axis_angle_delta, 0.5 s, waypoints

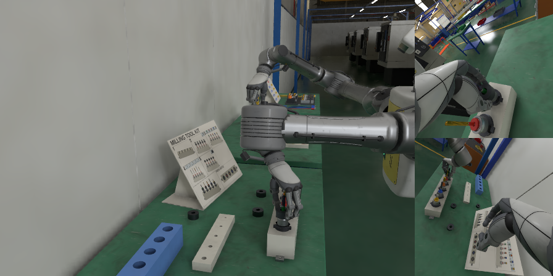R 587 -389 355, 0 0 -100, 40 92 0, 8, tips 17 34 123, 18 68 124, 7 47 80, -11 43 71. L 424 127 129, -1 0 -100, 73 -68 0, 37, tips 14 -24 134, 26 -78 135, 7 -77 134, -11 -43 67. Base. Camera 341 1155 627, 29 -92 -25, -96 -29 -2

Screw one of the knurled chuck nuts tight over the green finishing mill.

right position: 0.1 0.2 0.0; gripper: 0.8; thumb: 0.0 0.0 0.0; index: -0.1 0.0 0.0; middle: 0.0 0.0 0.0; ring: 0.0 0.0 0.0
left position: 0.1 0.2 -0.1; rotation: 0.01 -0.01 1.00 46.2; gripper: 4.0; thumb: 0.0 0.1 0.0; index: 0.0 -0.1 0.0; middle: 0.0 -0.2 0.0; ring: 0.0 0.0 0.0
base: 0.0 0.0 0.0
